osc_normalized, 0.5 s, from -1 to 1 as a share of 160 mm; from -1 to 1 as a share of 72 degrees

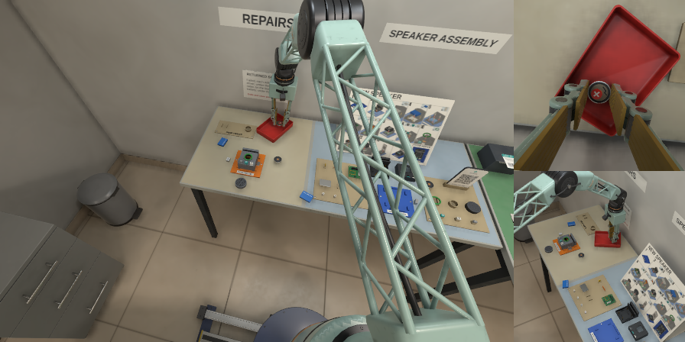R 993 324 43, 0 0 -100, 1 100 0, 36. Base. Camera 50 227 901, 57 13 -81, 23 -97 0

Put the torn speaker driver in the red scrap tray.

[0.001, 0.000, -0.007, -0.001, 0.003, 0.000, 0.43, 0.000, 0.000, 0.000]
